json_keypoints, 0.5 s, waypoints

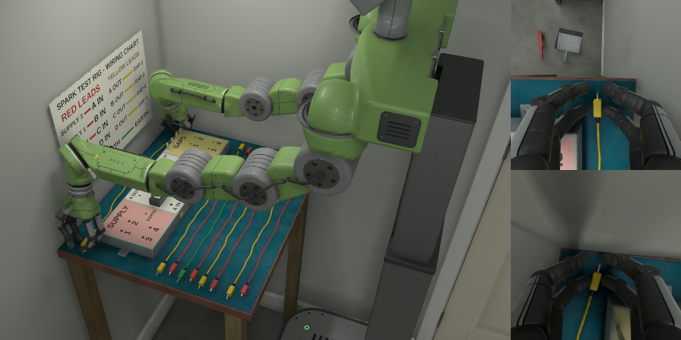R 690 -305 24, 6 -45 -89, -99 -12 0, 17, tips 18 -17 147, 18 16 147, -18 15 147, -18 -15 146. L 688 261 21, -1 26 -97, 100 -1 -1, 18, tips 18 17 147, 18 -16 146, -18 -18 147, -18 17 147. Base. Camera -68 1014 1092, 27 -72 -64, -93 -36 2
{"right": {"points": [682.9, -250.7, 130.6, 707.9, -302.5, 23.6, 671.3, -307.0, 23.6], "thumb": [18.4, -16.7, 146.7], "index": [18.4, 16.2, 146.6], "middle": [-18.4, 15.4, 146.6], "ring": [-18.4, -15.3, 146.4]}, "left": {"points": [688.8, 230.8, 136.8, 707.0, 261.4, 20.7, 669.3, 261.6, 21.0], "thumb": [18.4, 17.4, 146.5], "index": [18.4, -16.3, 146.1], "middle": [-18.4, -18.3, 147.2], "ring": [-18.4, 16.9, 147.1]}, "base": [0.0, 0.0, 0.000]}

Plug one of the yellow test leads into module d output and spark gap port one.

{"right": {"points": [686.7, -250.5, 129.4, 712.1, -302.4, 22.5, 675.0, -306.9, 22.5], "thumb": [18.4, -16.7, 146.3], "index": [18.4, 16.7, 147.0], "middle": [-18.4, 16.8, 147.0], "ring": [-18.4, -16.2, 146.4]}, "left": {"points": [693.1, 230.9, 136.6, 712.3, 261.6, 20.5, 672.7, 261.8, 20.8], "thumb": [18.4, 16.8, 146.7], "index": [18.4, -16.6, 146.4], "middle": [-18.4, -15.7, 146.8], "ring": [-18.4, 17.2, 146.6]}, "base": [0.2, 0.0, 0.000]}
